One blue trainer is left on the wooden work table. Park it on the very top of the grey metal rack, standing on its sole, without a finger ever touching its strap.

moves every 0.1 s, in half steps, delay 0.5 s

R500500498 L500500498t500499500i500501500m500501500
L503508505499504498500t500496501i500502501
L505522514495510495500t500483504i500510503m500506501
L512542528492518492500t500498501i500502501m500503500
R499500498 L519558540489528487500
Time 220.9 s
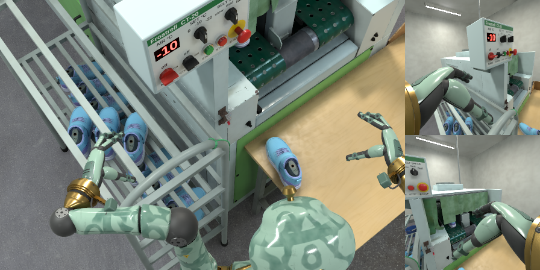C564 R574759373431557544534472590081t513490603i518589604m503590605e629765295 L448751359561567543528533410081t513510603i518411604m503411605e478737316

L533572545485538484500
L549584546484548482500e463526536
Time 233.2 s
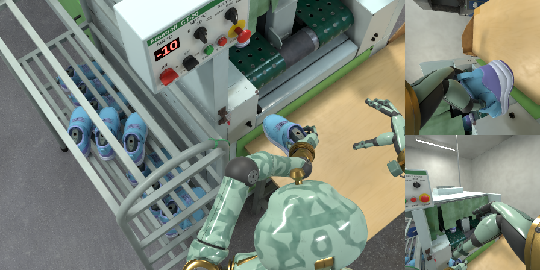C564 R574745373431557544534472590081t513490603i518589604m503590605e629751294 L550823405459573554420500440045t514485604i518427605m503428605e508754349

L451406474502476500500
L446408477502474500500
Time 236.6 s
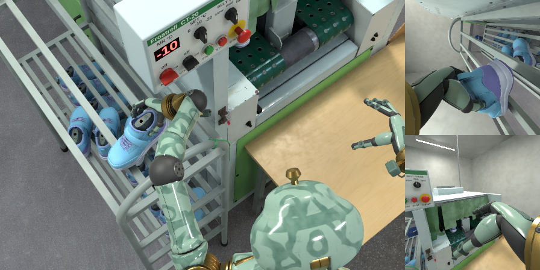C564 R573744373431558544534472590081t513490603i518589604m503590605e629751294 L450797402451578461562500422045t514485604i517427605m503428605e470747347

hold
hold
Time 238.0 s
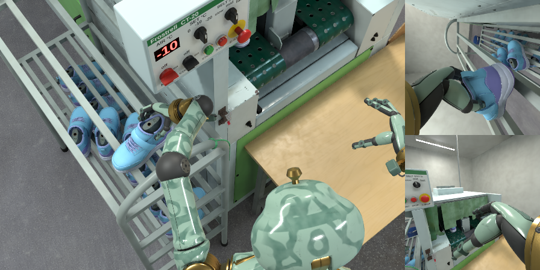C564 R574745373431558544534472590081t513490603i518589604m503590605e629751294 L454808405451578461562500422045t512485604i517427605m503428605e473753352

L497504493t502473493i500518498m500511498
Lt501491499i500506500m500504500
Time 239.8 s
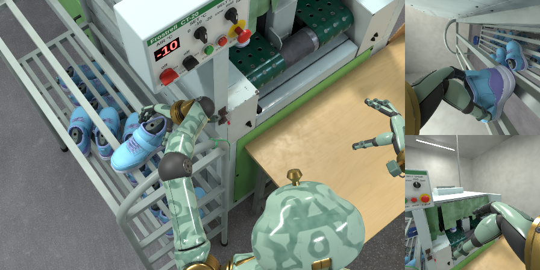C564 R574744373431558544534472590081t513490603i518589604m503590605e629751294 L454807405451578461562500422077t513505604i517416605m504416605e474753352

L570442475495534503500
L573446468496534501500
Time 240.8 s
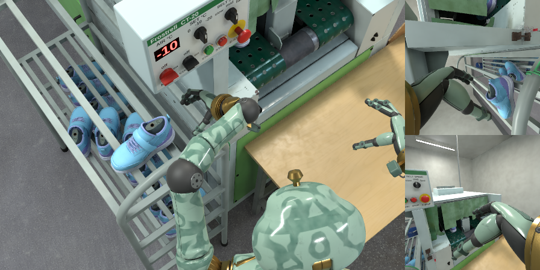C564 R574744373431557544534472590081t513490603i518589604m503590605e629751294 L485777397435574486519498402076t513505604i517416605m503416605e481733337

hold
hold
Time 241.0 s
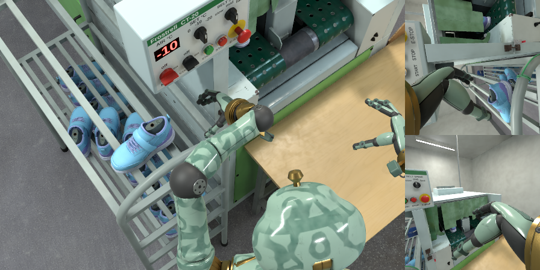C564 R574744373431557544534472590081t513490603i518589604m503590605e629751294 L494773394433574495506499400076t513505604i517416605m503416605e484731335

hold
hold
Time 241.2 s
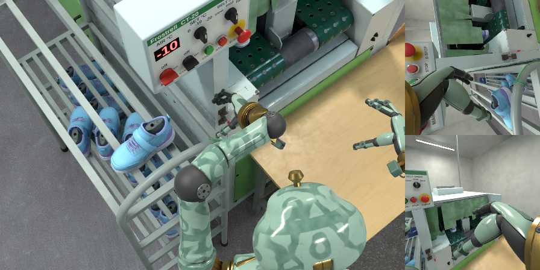C564 R574744373431557544534472590081t513490603i518589604m503590605e629751294 L501771393433574502497500400076t513505604i517416605m503416605e485730334

hold
L497500497
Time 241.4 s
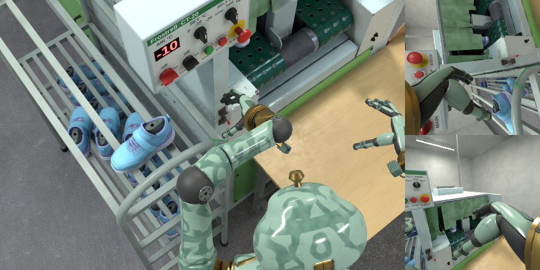C564 R574744373431557544534472590081t513490603i518589604m503590605e629751294 L503770393433574504494500400076t513505604i517416605m503416605e485730334

L494500499
hold
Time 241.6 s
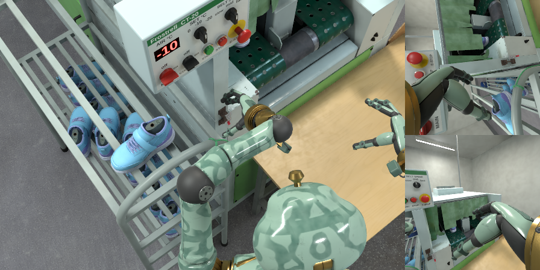C564 R574744373431558544534472590081t513490603i518589604m503590605e629751294 L502771393433574504494500400076t513505604i517416605m503416605e485730334

hold
L495502497
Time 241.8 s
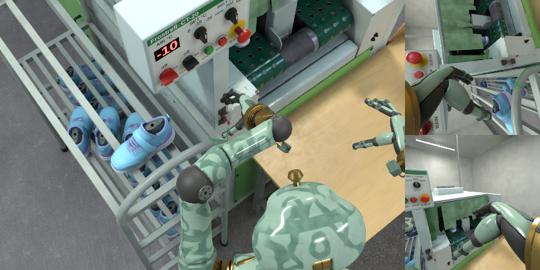C564 R574744373431557544534472590081t513490603i518589604m503590605e629751294 L502771393433574504494500400076t513505604i517416605m503416605e485730334

hold
hold
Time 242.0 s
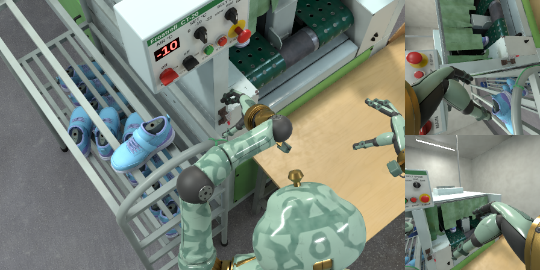C564 R574744373431557544534472590081t513490603i518589604m503590605e629751294 L502770393433574504494500400076t513505604i517416605m503416605e485730334

hold
hold
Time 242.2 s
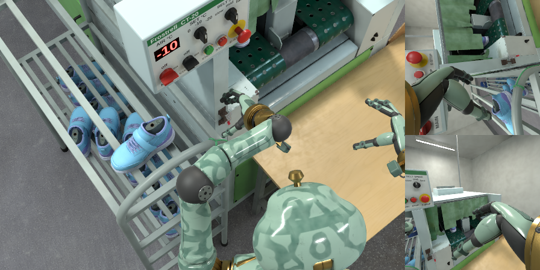C564 R574744373431557544534472590081t513490603i518589604m503590605e629751294 L502771393433574504494500400076t513505604i517416605m503416605e485730334

hold
hold
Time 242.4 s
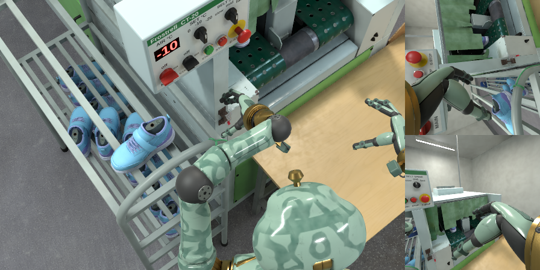C564 R574744373431557544534472590081t513490603i518589604m503590605e629751294 L502771393433574504494500400076t513505604i517416605m503416605e485730334

hold
hold
hold
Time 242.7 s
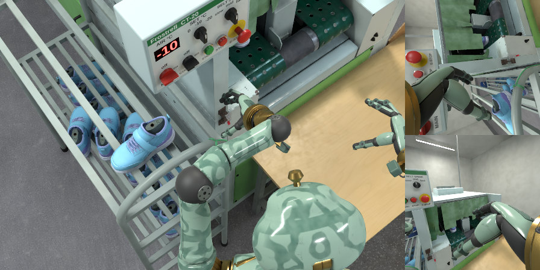C564 R574744373431557544534472590081t513490603i518589604m503590605e629751294 L502771393433574504494500400076t513505604i517416605m503416605e485730334

hold
hold
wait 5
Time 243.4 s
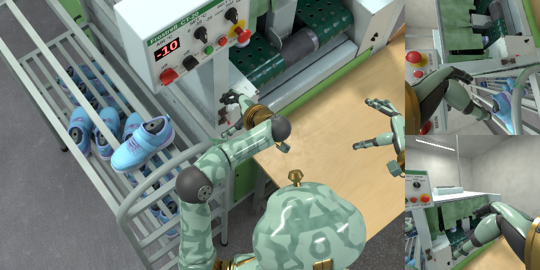C564 R574744373431557544534472590081t513490603i518589604m503590605e629751294 L502771393433574504494500400076t513505604i517416605m503416605e485730334

hold
hold
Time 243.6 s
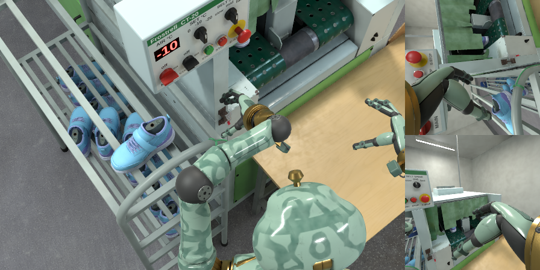C564 R574744373431557544534472590081t513490603i518589604m503590605e629751294 L502771393433574504494500400076t513505604i517416605m503416605e485730334

done
